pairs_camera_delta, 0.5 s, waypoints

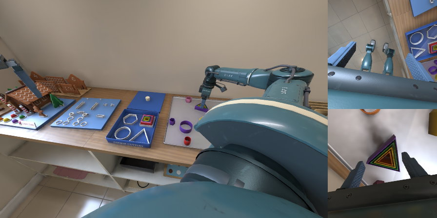R 259 -40 718, 0 76 65, -44 58 -69, 82. L -385 -16 262, 0 77 64, 70 -46 55, 110. Base. Head -46 40. Camera 479, 0 -76 -64

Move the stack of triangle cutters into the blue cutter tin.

R: position x=-6 y=+5 z=-14 rotation rx=+7.9 ry=-10.7 rz=+12.7 grip=-43 | L: position x=+0 y=+0 z=+0 | base forward=+0 left=+0 turn_left=+0.0
